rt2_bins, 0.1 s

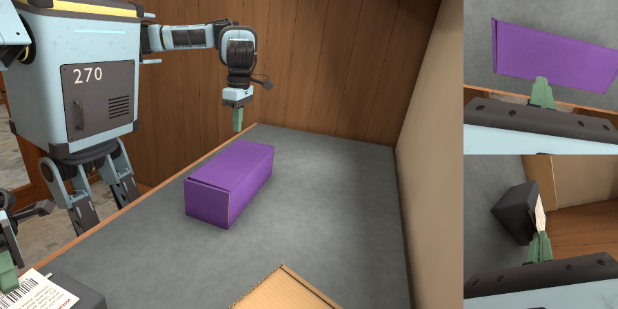R 409 -470 82, 94 -30 -18, 17 -5 98, 0. L 510 115 199, 1 0 -100, 0 -100 0, 0. Base. Camera 840 -577 450, -41 82 -41, 89 46 3

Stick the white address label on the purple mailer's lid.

0 120 129 140 128 127 128 255 128 128 128 128 128 128 254 128 128 128
